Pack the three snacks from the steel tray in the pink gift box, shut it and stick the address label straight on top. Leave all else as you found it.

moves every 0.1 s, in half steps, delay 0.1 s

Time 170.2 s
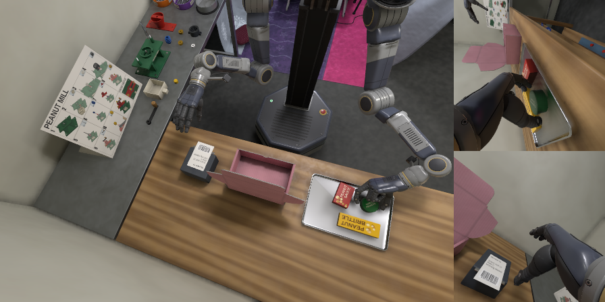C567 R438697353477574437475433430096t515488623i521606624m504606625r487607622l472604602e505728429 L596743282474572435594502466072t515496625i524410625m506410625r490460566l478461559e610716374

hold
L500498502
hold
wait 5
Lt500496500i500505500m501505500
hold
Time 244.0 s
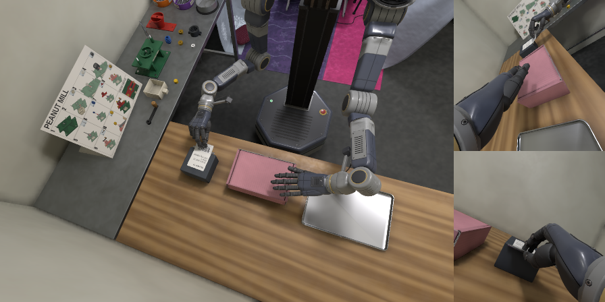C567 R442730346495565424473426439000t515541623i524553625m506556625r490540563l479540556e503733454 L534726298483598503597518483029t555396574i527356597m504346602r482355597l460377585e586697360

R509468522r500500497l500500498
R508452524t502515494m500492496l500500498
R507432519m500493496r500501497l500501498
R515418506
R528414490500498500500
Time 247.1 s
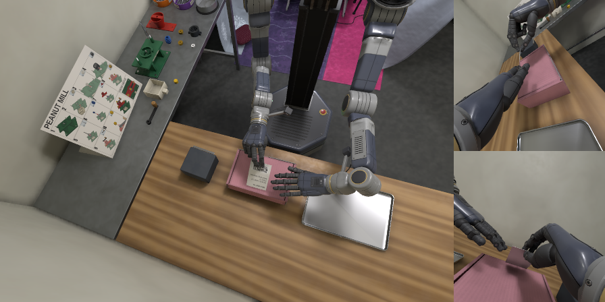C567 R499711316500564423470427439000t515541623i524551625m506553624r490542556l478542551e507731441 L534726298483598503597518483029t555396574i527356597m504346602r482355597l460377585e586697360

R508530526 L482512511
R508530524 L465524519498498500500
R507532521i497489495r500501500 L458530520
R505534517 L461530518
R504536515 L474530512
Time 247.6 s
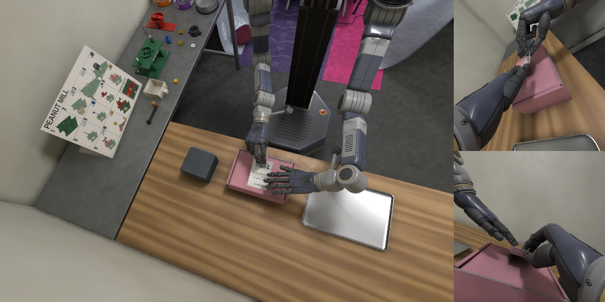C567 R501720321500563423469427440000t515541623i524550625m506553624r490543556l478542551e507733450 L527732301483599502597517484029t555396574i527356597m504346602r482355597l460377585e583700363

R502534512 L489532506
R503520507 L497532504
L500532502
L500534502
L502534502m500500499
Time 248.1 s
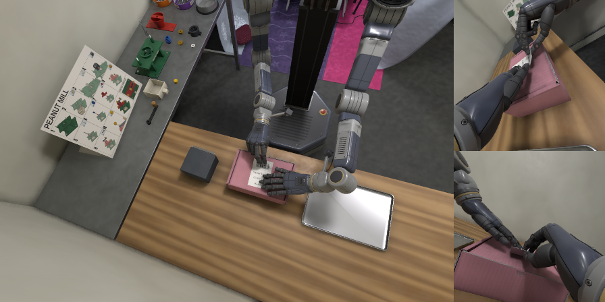C567 R501726323500563423469427440000t515541623i524550625m506553624r490543556l478542551e507733454 L524741302482598502597518484030t555396574i527356597m504345600r482355597l460377585e582702365

L504528503i499501501m500501501r500501501
L501520504m500504505
Lm499506508r500504504
Lm499507509
Rt502512495i497492496m500495497 Li499504505m499506507
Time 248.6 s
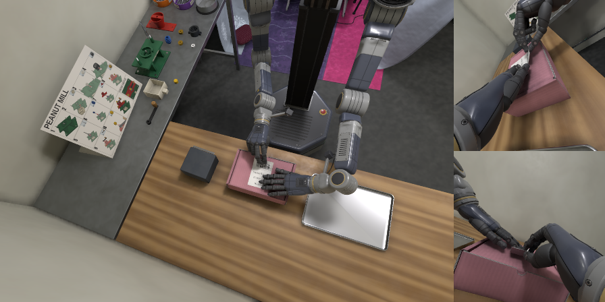C567 R501726323500563423469427440000t515541623i524550624m506553624r490543556l478542551e507733454 L524743302478598502596521484033t555396574i527354593m505342596r482353594l460377585e582702365

Rt501504499i499497499m500498499 Lm499508509
Rt500499500i500501500m500501500 Li499504505r500502504
Rt500498500i501502500m500502500 Li499505506r500503504
Rt500497500i500504500m500504500 Li499505506m499510511r500505506
Rt500496500i500505500m500505500 Li499506507m499508509
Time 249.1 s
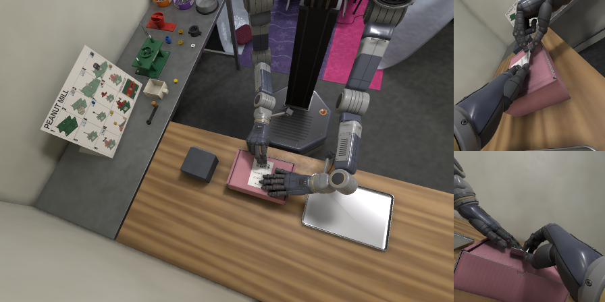C567 R501725323500563423469427440000t514539624i525552624m506554624r490543556l478542551e507733454 L523743302478598502596522484032t555396574i527354594m504343597r482353595l460377585e582702365

Rt501493500i500509500m500506500r500498503l500499504 Li499506507m499508510r500506507
Rt501492500i500508501m500505501r500497504l500499503 Li499506507r500506507
Rt502493500r500498506l501498505 Lm499509510r500506507
Ri499502501l500500503 Li499506507m499510511r500506507
R502498502t502497500l500500503
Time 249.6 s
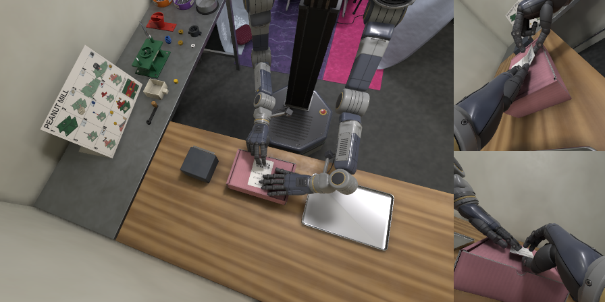C567 R501726323500563423469427440018t514529624i524562625m506562625r490540561l478540555e507733454 L523742302477597502596523483031t555396574i527356596m504344599r482355597l460377585e582702365

R503498505t502499501r500500502l500500502 Lm499511511
R505498507r500500502 Lm499511511r500504505
R505498509t502501501r500500502l501500501 Li498505506m499511511
R505496509t502501500r500500502l501500501 Lm499511512r500505505
R503498507t500503500 Li498504504
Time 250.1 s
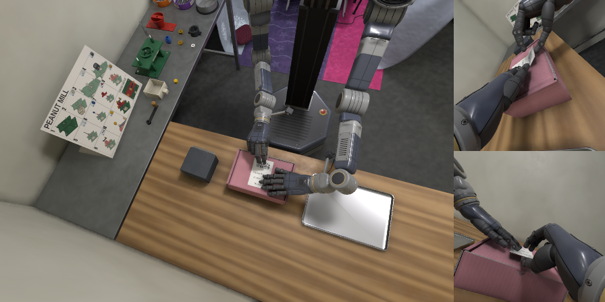C567 R502725325500563423469427440019t516528625i524562626m506562625r490540565l478540558e507733455 L523742302477597501596523483030t555396574i527357598m504346600r482355598l460377585e582702365

R503500507t499503500l500499501 Lm500512512
R503500507 Lm500511511r500504504
R503500509 Li499504504
R502498511 Lm500512512
R504498513 Lm500513512
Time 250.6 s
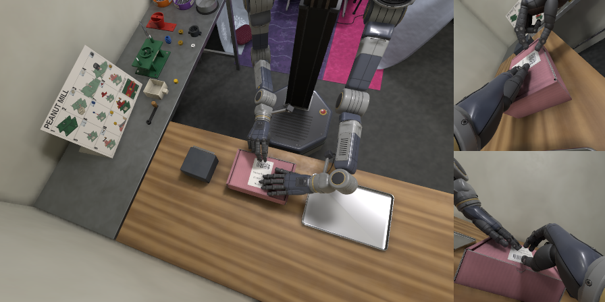C567 R502725327500563423469427440016t515531625i524562626m506562625r490540566l478539559e507733457 L523742302477597501596523483030t555396574i527357597m504345601r482355598l460377585e582702365

R506498515
R506498515 Lr501504504
R504498511 Lm500513513
Lr501504503
Li499504503m500514513
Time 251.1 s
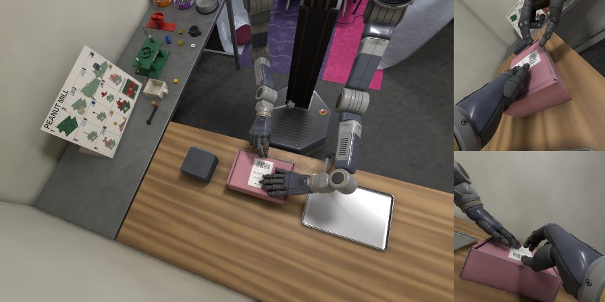C567 R504724330500563423469427440016t515531625i524562626m506562625r490540566l478539559e506733460 L523742302477597501596523483029t555396574i527357598m504346601r482356598l460377585e582702365

hold
Lm500514514r500503503
Li499505505m500514514r500502503
R500500498 Li499504504
R502502498
Lr500504504
Lm500515515
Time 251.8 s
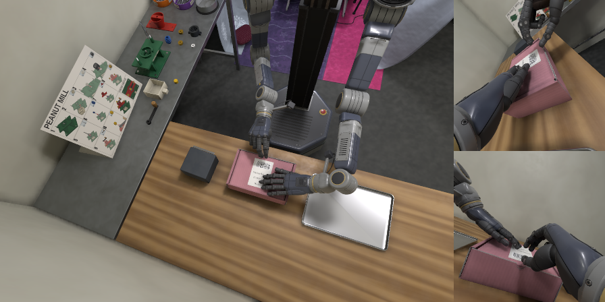C567 R504724330500563423469427440016t515531625i524562626m506562625r490540566l478539559e506733460 L523742302477597501596523483029t555396574i527358597m505346601r482356598l460377585e582702365

Li499503504
Lr500503504
R493488519t500493500i500508500m500508500 L505512509502494486500i499503505m499515514
R479470553t500485500i500516500m500516500 L501494520502484486500i499503504
R460462571502502502500t500477500i500523500m500523500 L490484535502474488500i499502502r500503503
R443464568505502507500t500474500i500526500m500525500 L474484547502468490500r500501501
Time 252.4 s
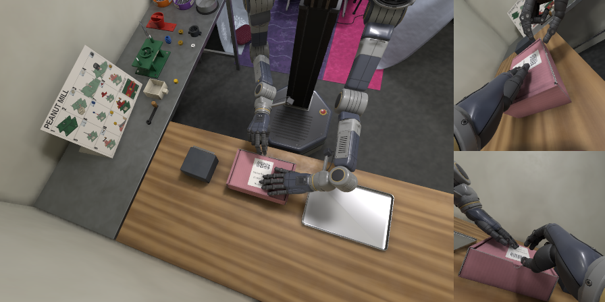C567 R502721335500563423469427440030t515525625i524569626m506569625r490540566l478539559e505733465 L523741303479598501597521489027t555396574i526359600m505348604r483357600l460377585e582706368

R429468562507502507500t500477500i500521500m500522500 L468496550501468492500i501497496m501511509r500497497e484546560
R422472554507502507500t500486499i500513499 L466518547501472494500i501497496m502506505r500496496
R421474550507502509500t500494499 L474536534503480496500i501497497m502504503
R421474550507500509500 L489550518503490494500m503504503
R421474550507500509500i500501500 L495536515503492492500m504506505
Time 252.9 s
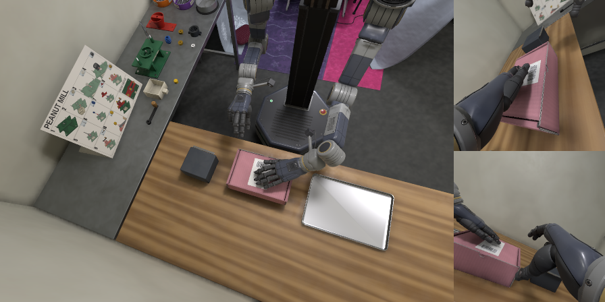C567 R482713352494568427472428436088t515495625i524598625m506599626r490540566l478539559e505731475 L516740313479598495596521516026t555396574i527357597m502352607r483355598l460377585e581718383

R421474548507502509500 L496502526504484490500m503508508
R439480537505502507500 L498482538506476489500m503510510r500499499
R473490520 L505480547506470491500m504509509r500501500
L511492548503466492500r500501500
L511512544501468494500m501504504
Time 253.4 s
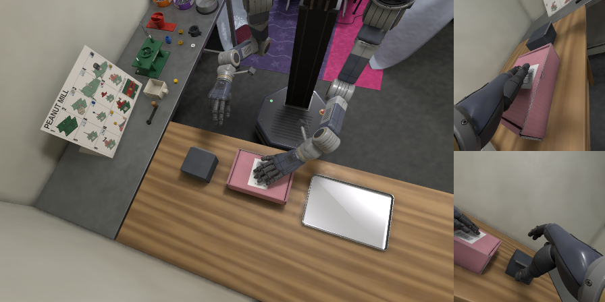C567 R465707363489571430476430433090t515495625i524599625m506599626r490540566l478539559e506732474 L516739320482598493592520534026t555396574i527356597m505352608r482354597l460377585e583724392

L507532532501476496500
L504544515m500502503
L500530512503492496500m499504504
L495498521507482495500r500501501
L490478537507474493500i500501501m499508509r500501502
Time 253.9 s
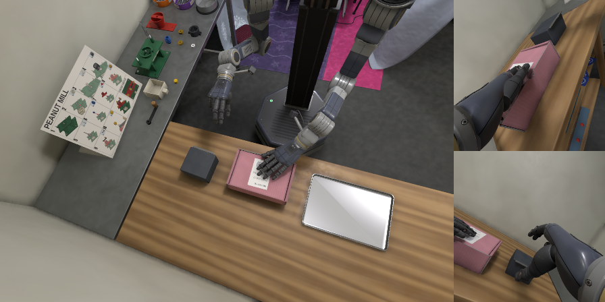C567 R466707364489570430476430433090t515495625i524599625m506599626r490540566l478539559e506731474 L517742327482598487583522551031t555396574i527355596m506344599r482354596l460377585e588729403

L489476555505470495500m499507508
L490490563503468496500
L491512555502468498500m499503503
R502498502 L492528537500478498500
L497540518500490498500m500502502
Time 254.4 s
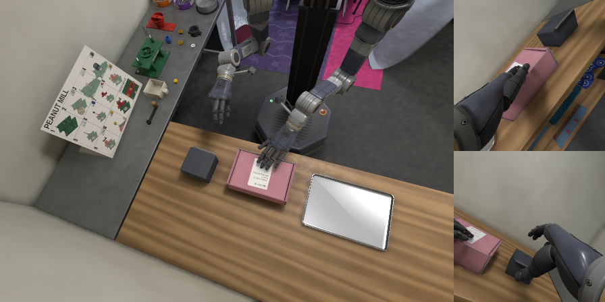C567 R465707363489571430476430433090t515495625i524599625m506599626r490540566l478539559e506732474 L514740340488598486566519573028t555396574i527356597m504349605r482355598l460377585e590731411

L501538506m501503503
L504522503m502505506
L504500503i500502502m502507508
L503472505i500503503m503508509
L519454507i500502503m503508509r500503503
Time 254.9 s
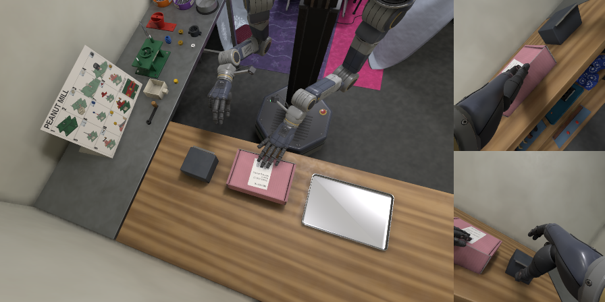C567 R466707363489571430476430433090t515495625i524599625m506599626r490540566l478539559e506732474 L514743342487598483562521576031t556396574i527355595m503344598r483354596l460377585e592732413

L547448510i500500501r500501501
L567452513m499498498
L573456514m499496496r500499499
L573456512m499496496
L571458509i500500499
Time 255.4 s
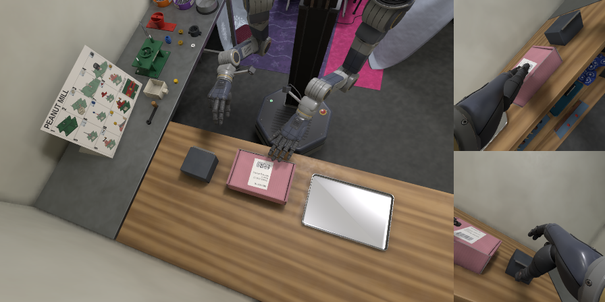C567 R465707363489571430476430433090t515495625i524599625m506599626r490540566l478539559e506732474 L527730344489598485562519576028t555396574i527357597m505349604r483356598l460377585e593732413

L571458509
L571456511
L555466511
L525484506
hold
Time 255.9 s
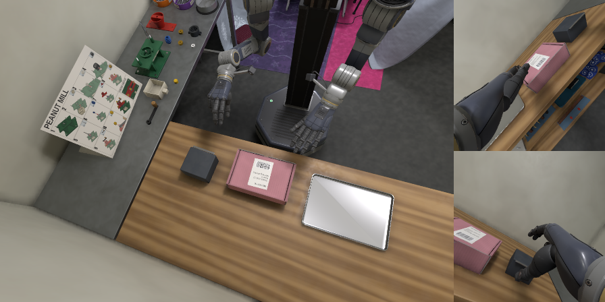C567 R465707363489571430476430433090t515495625i524599625m506599626r490540566l478539559e506732474 L545719347489598485562518576029t555396574i527357597m505347602r483355598l460377585e595732413

hold
hold
hold
R502498502
R503498505
hold
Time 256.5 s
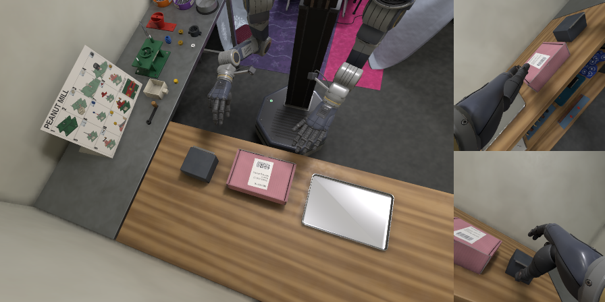C567 R465707363489571430476430433090t515495625i524599625m506599626r490540566l478539559e506732474 L546719347489598486562518576029t555396574i527357596m505347602r483355598l460377585e595732413

R502498502
hold
hold
hold
hold
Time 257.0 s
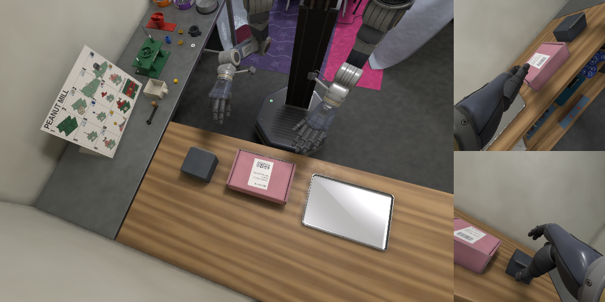C567 R466707364489571430476430433090t515495625i524599625m506599626r490540566l478539559e506731475 L545719346489598486562518576029t555396574i527357596m505347602r483355598l460377585e595732413

hold
hold
hold
hold
hold
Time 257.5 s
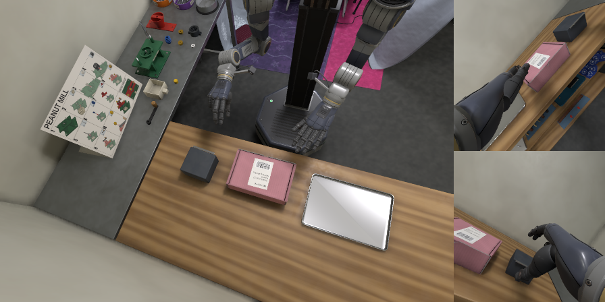C567 R466707364489571430476430433090t515495625i524599625m506599626r490540566l478539559e506731475 L545719346489598486562518576029t555396574i527357596m505347602r483355598l460377585e595732413

done
